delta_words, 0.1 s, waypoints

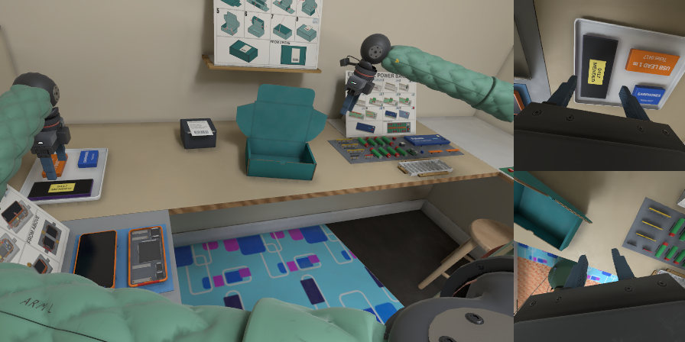R 366 368 996, -11 99 7, 62 1 79, 44. L -475 514 686, -2 100 3, -21 -3 98, 77. Base. Camera 600, 7 56 83, 99 -13 0

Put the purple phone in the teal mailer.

R down 1 tipaway 0 L left 3 down 25 near 2 tipnear 1 ccw 4 tipright 1 B500500500
